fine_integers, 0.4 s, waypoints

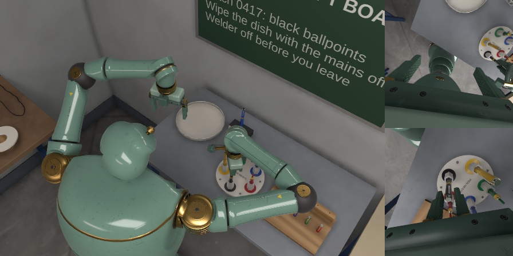R 371 -269 999, 0 0 -100, 90 44 0, 22. L 412 -1 1201, 0 0 -100, 0 -100 0, 110. Base. Camera -318 -401 2166, 56 24 -79, 36 -93 -3
37122,-26882,99899,-16597,-26659,70,2246,41186,-111,120101,31415,8,-12,11000,0,0,0

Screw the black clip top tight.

37067,-26905,99824,-4095,-31058,51,2246,41200,-118,120065,31416,4,-7,11000,-12,4,0
